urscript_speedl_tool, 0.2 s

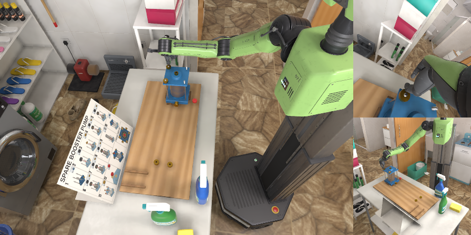R -95 959 987, -1 100 0, 23 0 97, 10, tips 23 33 122, 15 72 126, 7 44 74, -10 40 66. Base. Camera 1169, -6 84 54, 100 7 0

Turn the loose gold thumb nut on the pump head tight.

speedl(in_tool([-0.006, -0.045, -0.003, 0.03, 0.00, -0.29]), a=5)
rq_move(214)
set_thumb([-0.028, -0.009, 0.000])
set_index([0.000, 0.000, 0.000])
set_middle([0.000, 0.000, 0.000])
set_ring([0.000, 0.000, 0.000])
set_base([-0.001, 0.000, -0.01])
